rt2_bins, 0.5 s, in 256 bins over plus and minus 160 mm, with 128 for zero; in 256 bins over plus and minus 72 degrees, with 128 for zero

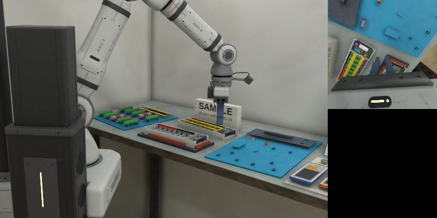R 236 -447 901, 0 0 -100, -100 9 0, 15. Camera -1035 -352 1257, 97 7 -25, 8 -100 1

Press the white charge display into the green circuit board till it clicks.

0 154 61 119 129 128 206 162
